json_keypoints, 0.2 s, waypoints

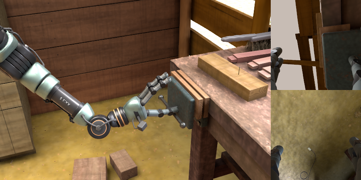R 657 -237 844, 0 0 -100, 0 100 0, 126, tips 0 -75 146, 12 74 147, -12 74 147. L 403 647 745, 64 72 28, 5 33 -94, 126, tips 0 75 145, 12 -74 147, -12 -74 147. Camera 788 -84 1257, -49 70 -51, 83 55 -4
{"right": {"points": [657.0, -236.5, 964.1, 656.8, -309.8, 844.3, 656.8, -163.7, 844.0], "thumb": [0.0, -74.9, 145.6], "index": [11.5, 73.6, 146.7], "middle": [-11.5, 73.6, 146.7]}, "left": {"points": [326.9, 561.3, 711.2, 407.1, 671.3, 676.5, 399.4, 623.5, 814.3], "thumb": [0.0, 75.1, 145.5], "index": [11.5, -74.1, 146.5], "middle": [-11.5, -74.1, 146.5]}}

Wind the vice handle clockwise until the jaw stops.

{"right": {"points": [656.9, -236.6, 964.3, 656.7, -309.8, 844.4, 656.7, -163.7, 844.2]}, "left": {"points": [331.0, 559.5, 694.8, 411.1, 669.4, 659.6, 403.8, 621.8, 797.5]}}
